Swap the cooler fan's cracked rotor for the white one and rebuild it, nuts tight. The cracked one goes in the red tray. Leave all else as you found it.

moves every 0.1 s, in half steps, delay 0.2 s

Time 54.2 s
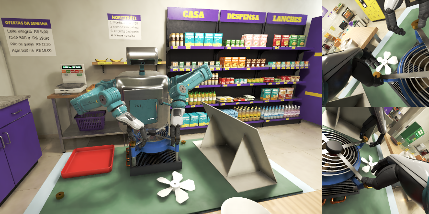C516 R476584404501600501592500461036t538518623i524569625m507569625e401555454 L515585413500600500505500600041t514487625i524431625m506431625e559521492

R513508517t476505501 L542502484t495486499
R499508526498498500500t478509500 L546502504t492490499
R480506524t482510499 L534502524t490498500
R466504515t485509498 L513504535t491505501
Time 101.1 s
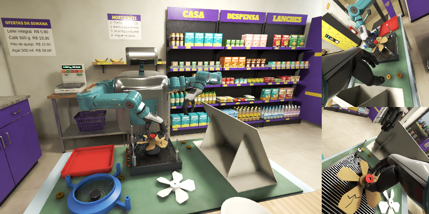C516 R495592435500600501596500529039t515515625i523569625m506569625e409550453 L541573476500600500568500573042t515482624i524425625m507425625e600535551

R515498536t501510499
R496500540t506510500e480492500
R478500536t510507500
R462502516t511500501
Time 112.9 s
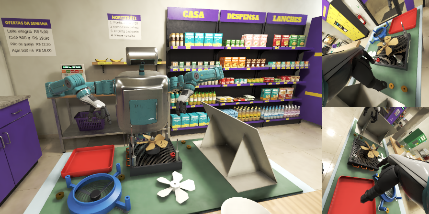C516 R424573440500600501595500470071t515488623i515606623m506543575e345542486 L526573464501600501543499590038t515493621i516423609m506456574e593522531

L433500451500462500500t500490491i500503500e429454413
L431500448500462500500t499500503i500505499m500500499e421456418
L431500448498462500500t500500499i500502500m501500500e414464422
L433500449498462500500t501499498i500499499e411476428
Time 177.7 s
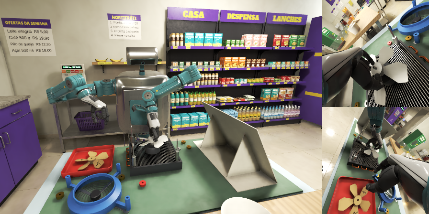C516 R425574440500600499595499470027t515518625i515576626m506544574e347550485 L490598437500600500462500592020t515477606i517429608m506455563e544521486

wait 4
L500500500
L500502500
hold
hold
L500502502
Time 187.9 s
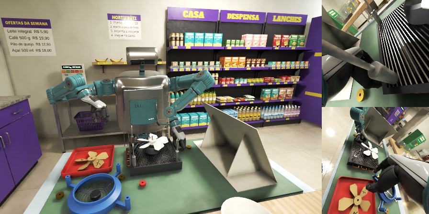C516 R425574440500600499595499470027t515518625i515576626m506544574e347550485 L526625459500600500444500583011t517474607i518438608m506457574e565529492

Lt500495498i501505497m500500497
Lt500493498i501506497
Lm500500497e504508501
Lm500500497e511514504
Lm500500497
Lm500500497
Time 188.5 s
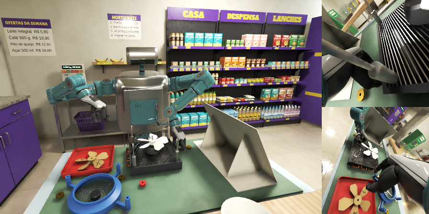C516 R425574441500600499595499470027t515518625i515576626m506544574e347550485 L526625459500600500444500583010t517472607i518437608m506457571e566530493

hold
Lt500496497m500500497
L500498500
L500480500i501508496m500500497e512496509
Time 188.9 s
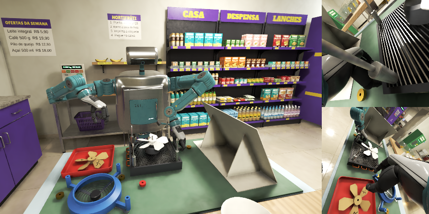C516 R425574440500600500595499470027t515518625i515576626m506544574e347550485 L526625459500600500444500583009t517471607i518437608m506457567e566531493

L500454498e528492520
L500426498500502500500e542486534
L500408500500506500500m500499499
L500398500500506500500
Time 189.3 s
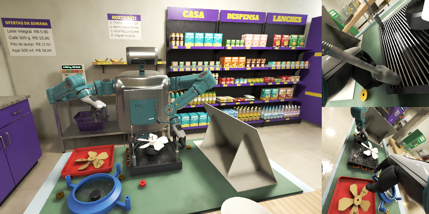C516 R425574440500600499595499470027t515518625i515576626m506544574e347550485 L526619459500600500444500583009t518471607i518437608m506457564e571529497

L500398500500506500500
L498396498502506500500e512440541
L497398497502506500500e506442540
L484402488500506500500e492448527
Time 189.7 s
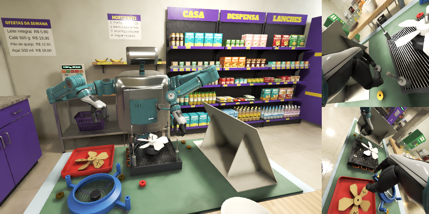C516 R425574440500600500595499470027t515518625i515576626m506544574e347550485 L526597459500600500448500585010t518471607i518437608m506456563e576517506

L466410478500508500500
L444432465500508498500
L428458454500506498500
L417480447500506500500e425488449
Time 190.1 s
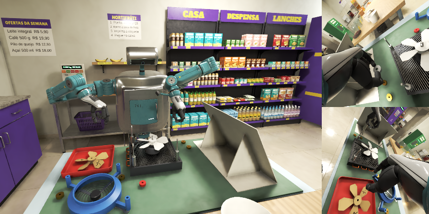C516 R425574441500600499595499470027t515518625i515576626m506544574e347550485 L521577456499600500452500588010t518471607i518437608m506456563e571508508

L413494447500506502500e421494450
L413502447500506502500
L417508449498506500500
L433526459498506500500
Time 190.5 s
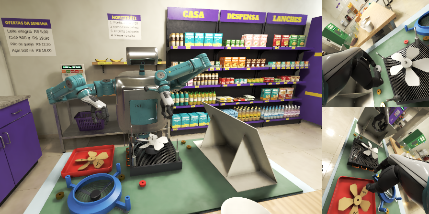C516 R425574440500600499595500470027t515518625i515576626m506544574e347550485 L503573445500600501456499590010t518471607i518437608m506456563e554507497

L455548472498506502500
L479564485498506502500e476530477
L493570494
L498558500500504500500
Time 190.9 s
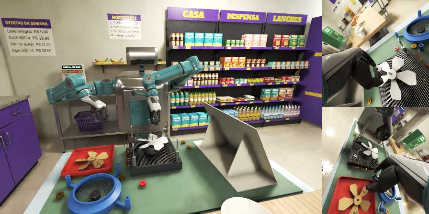C516 R425574440500600499595500470027t515518625i515576626m506544574e347550485 L491580437500600501460499592010t518471607i518437608m506456563e544512490

L500540500
L502520500
hold
hold
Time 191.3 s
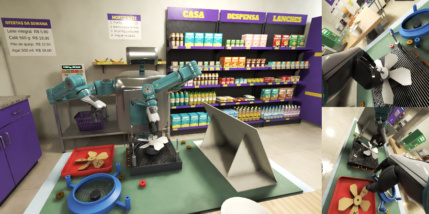C516 R425574440500600499595500470027t515518625i515576626m506544574e347550485 L490591437500600501462499593010t518471607i518437608m506456563e544517487

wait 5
L502502500
L502504500
L502508500
L500508498
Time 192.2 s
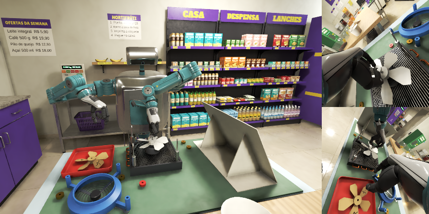C516 R425574440500600499595499470027t515518625i515576626m506544574e347550485 L491591437500600500462500593010t518471607i518437608m506456563e544517487

L502504500
L502504502
hold
L500504502t499497498i502508496m500499499
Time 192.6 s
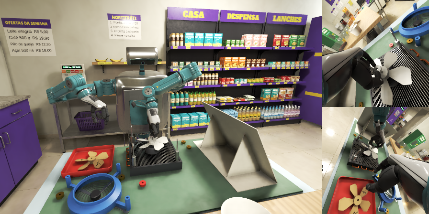C516 R425574441500600499595499470027t515518625i515576626m506544574e347550485 L491592437500600500462500593010t518471606i518437608m506456563e544517487

L498502502
hold
L496500499
L497500497
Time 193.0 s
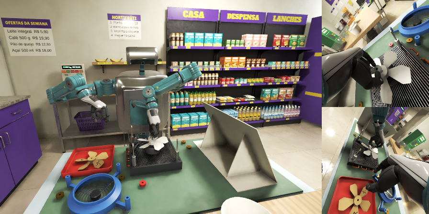C516 R425574440500600500595499470027t515518625i515576626m506544574e347550485 L491593437500600501462499593010t518471607i518437608m506455562e544518487

L498500498
L500500498
L500500498
L503502497
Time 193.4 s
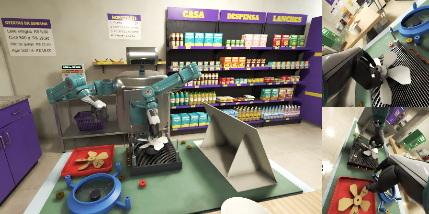C516 R425574441500600499595499470027t515518625i515576626m506544574e347550485 L491593437500600501462499593010t517471607i518437608m506455562e544518487

L502508498
L500512498
L500512498
L500510498
L502508498
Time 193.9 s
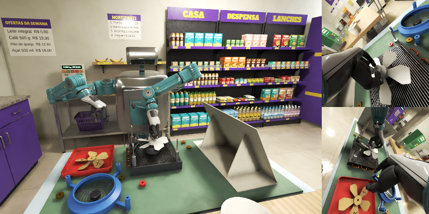C516 R425574441500600499595499470027t515518625i515576626m506544574e347550485 L491595437500600501462499593010t517471607i518437608m506455562e544519486

L502506500
hold
L502504502
hold
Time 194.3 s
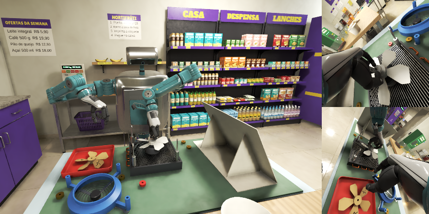C516 R425574441500600499595499470027t515518625i515576626m506544574e347550485 L491595437500600500462500593010t517471607i518437608m506455562e544519486

L500504502
L498504502
hold
L498502498
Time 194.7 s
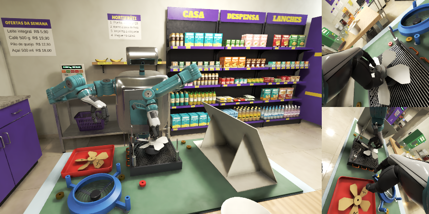C516 R425574440500600499595499470027t515518625i515576626m506544574e347550485 L491596437500600500462500593010t518471607i518437608m506455562e544520486

hold
L500502498
hold
L500504498
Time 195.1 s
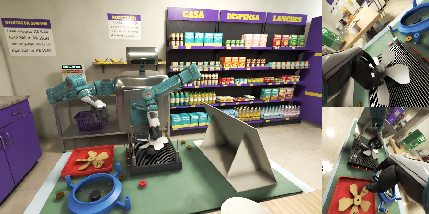C516 R425574441500600499595499470027t515518625i515576626m506544574e347550485 L491596437500600501462500593010t517471607i518437608m506455562e544520486

L500508500e494498499
L500512500
hold
hold
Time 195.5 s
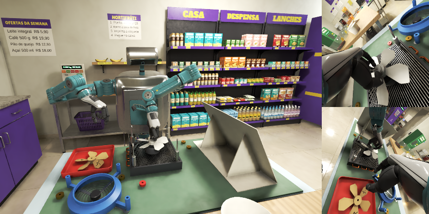C516 R425574441500600499595499470027t515518625i515576626m506544574e347551485 L491597437500600500462500593010t517471607i518437608m506455562e543520486

hold
L500506500t500498499i501506497
Lt500499499i500502499
Lt500501500i500499500
L500500500t500502500i500499500
L500472500t500503500i500498500
L500440500t500503500i500497500
L502418500500502500500t499507501i499492500m500501505
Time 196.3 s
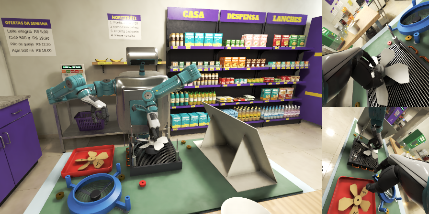C516 R425574440500600500595500470027t515518625i515576626m506544574e347551485 L490595437500600501462500593013t517473606i518435608m506455562e544519486

L502410500500504500500t499506500i498492499m500501506e513454525
L505420503500514500500m500500506e525460528
L510440508500526500500i499498500m500500506e537472528
L528468522500530500500m500500505
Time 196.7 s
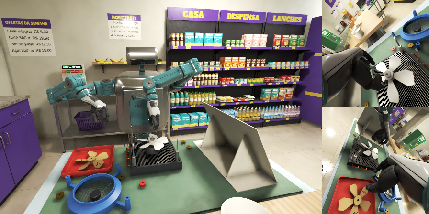C516 R425574440500600499595499470027t515518625i515576626m506544574e347550485 L491578437500600500467500594023t516480606i517427607m506456568e547510491

L546486534500532500500m500501504
L556496543500534500500
L562500546500536500500
L563500548500536500500e589516562
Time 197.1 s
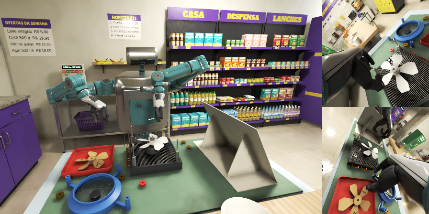C516 R425574440501600499595499470027t515518625i515576626m506544574e347551485 L499573444500600500490500600023t516480606i516427608m506457574e562509500

L563500548502536500500e585518570
L561500548502536500500e579526572
L561502548500536500500e575534578
L564502546500536500500e568540582
